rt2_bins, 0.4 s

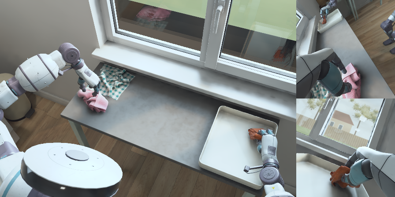R 799 -471 59, 65 25 -72, 74 0 67, 4, tips 22 51 154, 30 77 155, 6 73 155. L 680 407 133, -3 24 -97, -13 96 24, 19, tips 21 -31 153, 23 -86 154, 9 -54 93. Base. Camera -31 -322 1315, 53 29 -80, 42 -91 -4

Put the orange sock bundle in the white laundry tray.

0 108 128 120 128 142 127 255 128 128 128 127 128 128 128 128 128 128 128 128 128 128 128 214 128 128 128 128 128 128 128 128 128 128 128 128
